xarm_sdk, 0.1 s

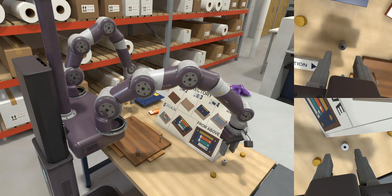R 454 -518 91, 3 10 -99, 95 -32 0, 44. L 385 134 90, 0 0 -100, 0 -100 0, 44. Base. Camera -274 -797 714, 58 67 -47, 76 -65 2
right.set_servo_cartesian([454.2, -517.7, 90.5, -180.0, -5.9, 71.6])
right.set_gripper_position(397)
left.set_servo_cartesian([385.3, 134.5, 89.7, 179.9, -0.2, 0.0])
left.set_gripper_position(397)
base.move(0.0, 0.0, 0.0)

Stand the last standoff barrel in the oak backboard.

right.set_servo_cartesian([458.1, -517.5, 60.6, -180.0, -5.8, 71.6])
left.set_servo_cartesian([387.8, 136.5, 59.4, 179.8, -0.3, 0.0])
